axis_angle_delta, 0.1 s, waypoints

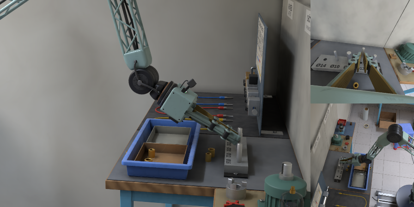R 1034 -93 94, 86 -9 -50, -9 -100 2, 11. Camera 974 -1686 609, -11 96 -25, 99 12 1

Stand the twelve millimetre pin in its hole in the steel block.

position: 0.0 0.0 -0.2; rotation: -0.57 0.40 -0.72 0.5; gripper: 0.0
